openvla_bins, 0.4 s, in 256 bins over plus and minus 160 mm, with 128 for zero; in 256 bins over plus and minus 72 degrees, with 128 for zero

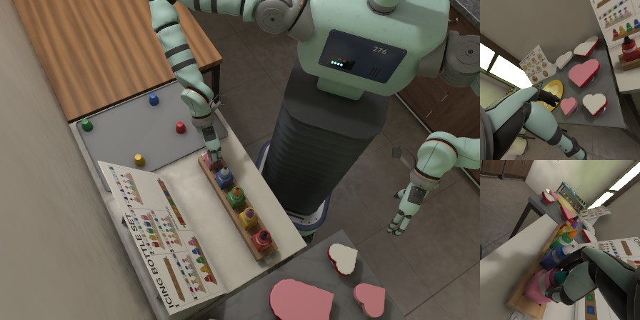R -82 -23 1151, -5 43 90, 35 85 -38, 30, tips 12 18 104, 18 60 105, 3 61 105. L 399 136 958, -7 43 90, 31 -85 43, 81, tips 13 10 103, 18 -89 104, 3 -90 105. Base. Camera 1137, 7 -44 -90

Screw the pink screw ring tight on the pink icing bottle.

128 129 128 123 161 198 47 128 128 128 128 128 128 128 128 128 128 128 128 128 128 128 255 128 128 128 128 128 128 128 128 128 128 128 128
